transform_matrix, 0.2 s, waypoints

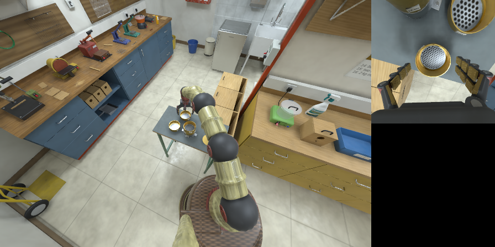R 780 222 61, -1 0 -100, 0 100 0, 123. Camera 53 198 1025, 53 2 -84, 4 -100 0
matrix: -1.000 0.005 -0.005 0.780 0.005 1.000 0.000 0.222 0.005 0.000 -1.000 0.061; gripper: 0.123

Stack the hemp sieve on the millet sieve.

matrix: -1.000 0.005 -0.006 0.779 0.005 1.000 0.000 0.222 0.006 0.000 -1.000 0.057
